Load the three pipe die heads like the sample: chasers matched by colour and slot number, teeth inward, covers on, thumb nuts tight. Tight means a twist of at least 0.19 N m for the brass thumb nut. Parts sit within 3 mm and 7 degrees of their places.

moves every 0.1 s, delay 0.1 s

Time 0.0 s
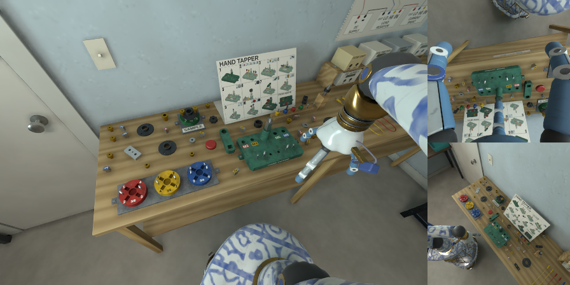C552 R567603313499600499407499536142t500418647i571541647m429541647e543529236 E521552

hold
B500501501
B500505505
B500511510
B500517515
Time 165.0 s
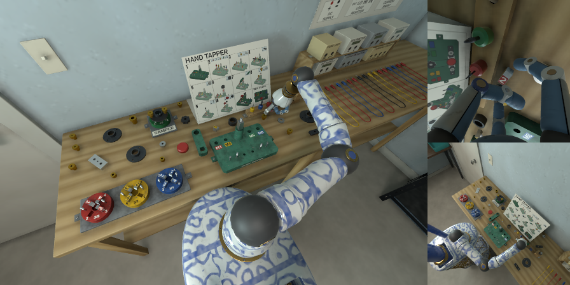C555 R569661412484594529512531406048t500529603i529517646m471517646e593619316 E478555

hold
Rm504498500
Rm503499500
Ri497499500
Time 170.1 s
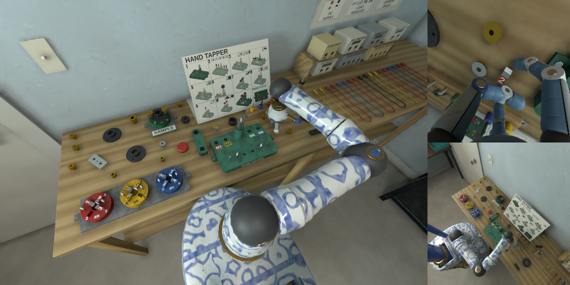C555 R572660388528594518407531482049t500529602i530517646m470517647e598604307 E478555

R500495500
R500488500
R500481500
R500478500e500491498
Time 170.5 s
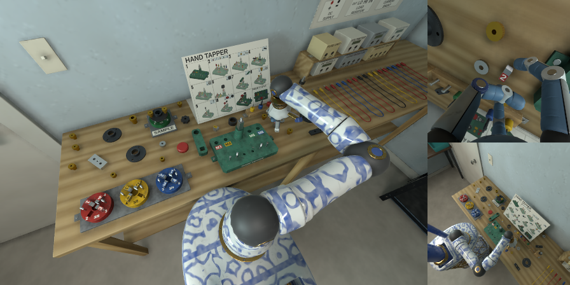C555 R572657388528594518407531482049t500529603i530517646m470517647e598603307 E478555

R500485500
hold
hold
hold
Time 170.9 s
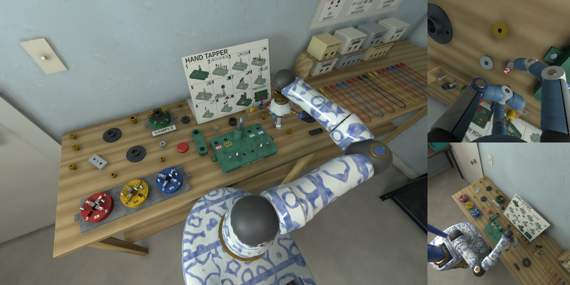C555 R572652388528594518407531482049t500529602i530517646m470517647e597600307 E478555

R500489500500506501500t500488518i491495500m508495500
R500480500500514502500t500454540i496498500m504498500e493480506
R499484501499524502500t500447539i499500500m500500499e487466510
R499493501499533503500t500456524e484470515
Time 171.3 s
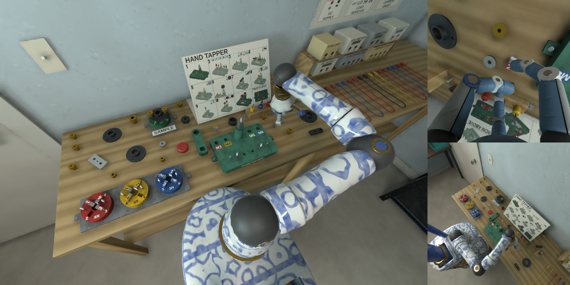C555 R572647388529595514405529495026t500505631i525515646m475515647e596596308 E478555

R499498502499541504500t500474508i503501500m497501500e483477517
R499499501500546505500
R499499501501548505500e486488515
R500500501502548505500t500498501e487486511
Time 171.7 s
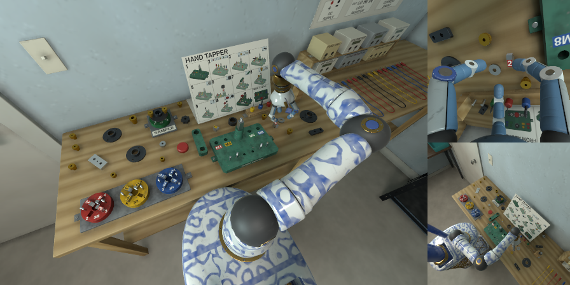C555 R572647388526597495418524552048t500469646i528516646m472516647e589586315 E478555

R500500501502548504500
R500499500503548504500
R500499500504548503500e500501500
R501499500504548503500
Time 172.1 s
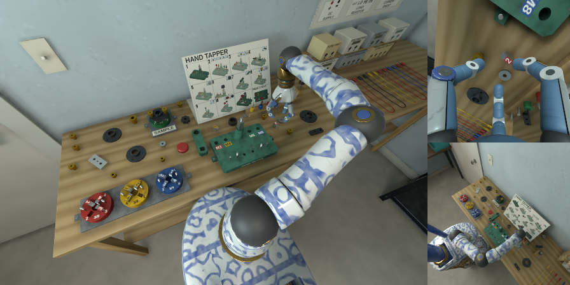C555 R571646388512598485471518594049t500467647i528516646m471516647e585582318 E478555

R500500500505548502500e505501494
R500500499505549501500
R500500498505549501500
R500500499505548500500e505492487
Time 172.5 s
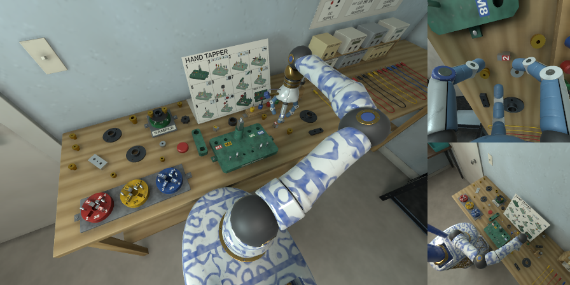C555 R571647388500599487541512590049t500467647i528516646m471516647e586582316 E478555

R499500499505548499500
R499499499504548498500e502488487
R498499499504548498500
R499499500503548497500e497486491
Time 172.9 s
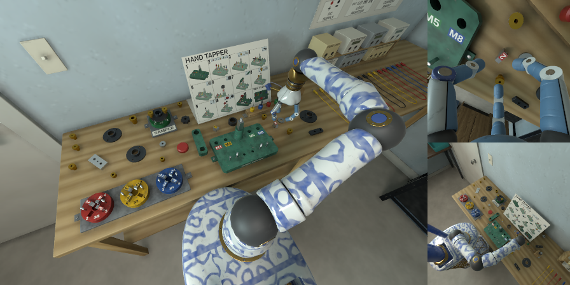C555 R570647387496600494586507550049t500467647i528516646m471516647e588577311 E478555

R499500500502544497500
R498501500502538497500
R499507500502528498500
R499512499501518499500
